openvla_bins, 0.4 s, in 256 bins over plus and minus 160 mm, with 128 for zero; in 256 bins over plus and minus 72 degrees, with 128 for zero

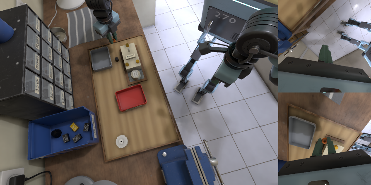R -131 -267 697, 9 35 93, 67 -72 20, 17. L 260 -42 468, 9 35 93, 58 -78 24, 0. Base. Camera 1532, -9 -34 -93

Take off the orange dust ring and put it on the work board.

123 135 160 126 121 110 28 128 128 128 128 128 128 0 128 128 128
